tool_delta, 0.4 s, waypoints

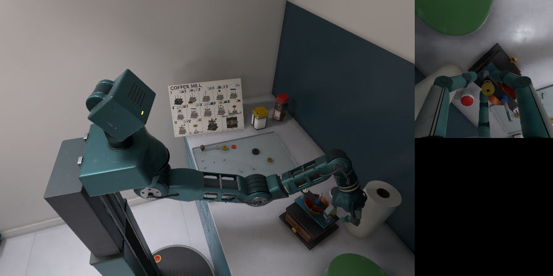R 421 809 450, -1 100 1, -75 -1 66, 37, tips 0 -24 153, 21 12 153, -27 16 154. Base. Camera 991, -3 68 73, 100 4 0

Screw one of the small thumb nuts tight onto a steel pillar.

R481493500501500501492t500499500i500500500m511494496 B500500499
